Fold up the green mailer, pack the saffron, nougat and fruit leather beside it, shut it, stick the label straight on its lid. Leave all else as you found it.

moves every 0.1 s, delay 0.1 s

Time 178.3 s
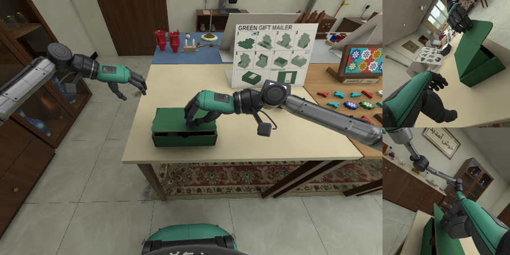C551 R498583320445583509418444515000t514543623i521552626m504550625r487551622l473553610e611557265 L447588363513597521406519471068t515495625i521412626m504412626r487411622l473409609e390557272 E497543

R500512493507500500500i500497499 L536502497491488507500t500508500i500492500m500492500r500492500l500494497
R501512494507500500500 L535502498491487507500t500504500i500496500m500496500r500496500l499495498
R500511495508500500500 L535502498492487507500t500507499i500493499m500493499r500492500l499493497
R500511494508500500500 L536502498492488507500r500496500
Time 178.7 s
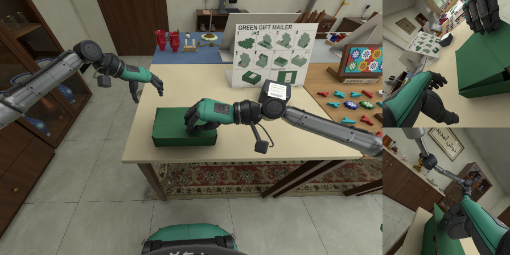C551 R498587318445582517418443509000t514543623i522552626m504550625r487551622l473553610e612558261 L460589362502599511411507455081t515502625i521405626m504405626r487405622l473406607e396555278 E497543

R500512495507500500500 L536502498491488507500t500505500i500495500m500495500r500495500l500495497
R500512496507500500500e502502495 L535502499491488507500t500502500i500498500m500498500r500499500l500498499
R500511497507500500500 L534502499491487507500t500503500i500497500m500497500r500497500l500497498
R500511497507500500500 L534504498492488506500
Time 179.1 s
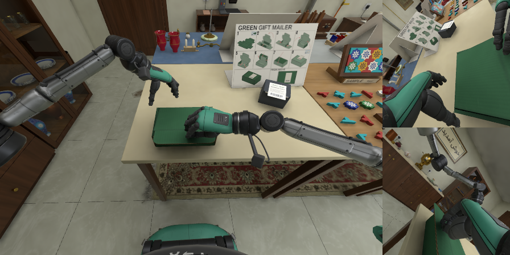C551 R498592317445579526418442503000t514543623i522552626m504550625r487551622l473553610e613559259 L475590360491600496420490440093t515508624i521400625m504400625r487399622l473401605e408552288 E497543

R500512497507500500500 L529515497495493504500
R500511497507500500500 L521526495e513506503
R500507498 L511521496
L503508498
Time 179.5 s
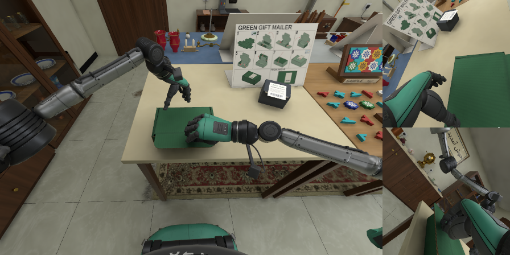C551 R498597316445576534418442497000t514543623i522552626m504550625r487551622l473553610e613562256 L486598359487598488426482435096t515509624i521397625m504398625r487397622l473401605e415554290 E497543

R500500500500500500500
R500500500
hold
L500500500500499500500
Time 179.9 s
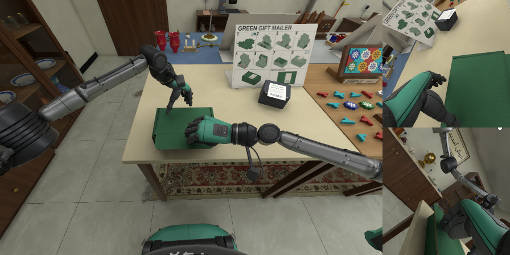C551 R498597316445576534418442497000t514543623i522552626m504550625r487551622l473553610e613562256 L486599359487598489426483435096t515509624i521397625m504398625r487397622l473401605e415554290 E497543

L502508501497497503500
L503516500495495506500
L503515496498497503500
R501501500 L500507492502500498500
